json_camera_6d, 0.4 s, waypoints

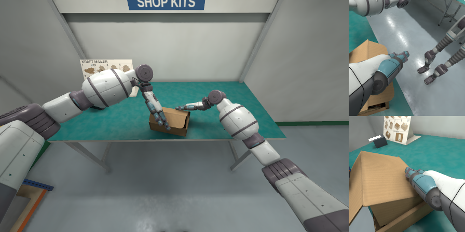R 70 37 774, -42 88 22, -57 -44 69, 36, tips 72 128 91, 37 179 118, 6 190 126. L -153 35 635, -46 83 32, -89 -44 -14, 34, tips 73 -128 92, 38 -177 119, 8 -187 129. Base. Head 0 48. Camera 1456, 0 -67 -74
{"right": {"position": [0.070, 0.037, 0.774], "rotation": [-0.708, -0.160, -0.687, -0.570, -0.445, 0.691], "gripper": 0.036, "thumb": [0.072, 0.128, 0.091], "index": [0.037, 0.179, 0.118], "middle": [0.006, 0.190, 0.126]}, "left": {"position": [-0.153, 0.035, 0.635], "rotation": [-0.025, 0.343, -0.939, -0.889, -0.437, -0.136], "gripper": 0.034, "thumb": [0.073, -0.128, 0.092], "index": [0.038, -0.177, 0.119], "middle": [0.008, -0.187, 0.129]}, "base": [0.000, 0.000, 0.000], "head": [0.000, 0.836]}

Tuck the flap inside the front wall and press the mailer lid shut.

{"right": {"position": [0.069, 0.039, 0.774], "rotation": [-0.704, -0.151, -0.694, -0.579, -0.443, 0.684], "gripper": 0.034, "thumb": [0.072, 0.128, 0.091], "index": [0.040, 0.175, 0.122], "middle": [0.006, 0.190, 0.126]}, "left": {"position": [-0.145, 0.025, 0.670], "rotation": [-0.028, 0.509, -0.860, -0.910, -0.369, -0.189], "gripper": 0.039, "thumb": [0.072, -0.128, 0.092], "index": [0.038, -0.177, 0.119], "middle": [0.000, -0.198, 0.111]}, "base": [0.000, 0.000, 0.000], "head": [0.000, 0.834]}
